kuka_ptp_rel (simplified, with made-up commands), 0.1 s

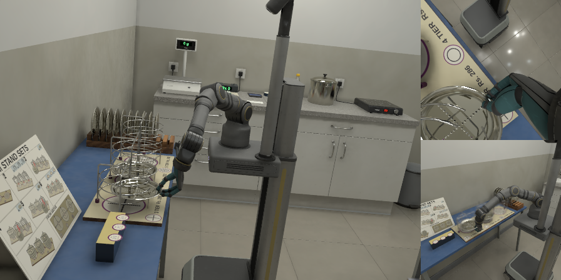R joints -53 62 28 61 -49 62 -94, 357 478 897, 83 4 -56, -56 -6 -83, 0, tips 13 33 104, 16 44 104, 4 44 104. Torso joints 583. Base. Camera 271 1855 1511, -5 -96 -29, -99 2 10

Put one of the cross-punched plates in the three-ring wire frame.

PTP_REL {A1 0.21, A2 1.21, A3 -0.16, A4 -1.72, A5 0.04, A6 0.01, A7 -1.08}
GRIP(0.4)
